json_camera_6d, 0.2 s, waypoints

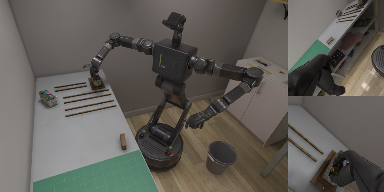R -444 -166 1646, -6 80 60, -47 -55 69, 31, tips 15 23 125, 23 69 125, 7 69 125, -10 42 59, -22 40 53. L 312 195 1171, -6 80 60, 100 2 8, 52, tips 15 -1 124, 15 -93 125, 6 -44 74, -9 -40 66, -21 -39 60. Base. Camera 1811, 6 -79 -61
{"right": {"position": [-0.444, -0.166, 1.646], "rotation": [-0.882, 0.241, -0.404, -0.467, -0.554, 0.689], "gripper": 0.031, "thumb": [0.015, 0.023, 0.125], "index": [0.023, 0.069, 0.125], "middle": [0.007, 0.069, 0.125], "ring": [-0.010, 0.042, 0.059], "little": [-0.022, 0.040, 0.053]}, "left": {"position": [0.312, 0.195, 1.171], "rotation": [-0.052, -0.606, 0.794, 0.997, 0.017, 0.078], "gripper": 0.052, "thumb": [0.015, -0.001, 0.124], "index": [0.015, -0.093, 0.125], "middle": [0.006, -0.044, 0.074], "ring": [-0.009, -0.040, 0.066], "little": [-0.021, -0.039, 0.060]}, "base": [0.000, 0.000, 0.000]}

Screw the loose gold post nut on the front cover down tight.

{"right": {"position": [-0.443, -0.166, 1.647], "rotation": [-0.874, 0.250, -0.416, -0.482, -0.550, 0.682], "gripper": 0.030, "thumb": [0.015, 0.023, 0.125], "index": [0.023, 0.069, 0.125], "middle": [0.007, 0.069, 0.125], "ring": [-0.009, 0.039, 0.063], "little": [-0.021, 0.039, 0.056]}, "left": {"position": [0.312, 0.195, 1.172], "rotation": [-0.051, -0.606, 0.794, 0.997, 0.017, 0.078], "gripper": 0.052, "thumb": [0.015, 0.000, 0.124], "index": [0.015, -0.093, 0.125], "middle": [0.006, -0.044, 0.074], "ring": [-0.009, -0.040, 0.066], "little": [-0.021, -0.039, 0.060]}, "base": [0.000, 0.000, 0.000]}
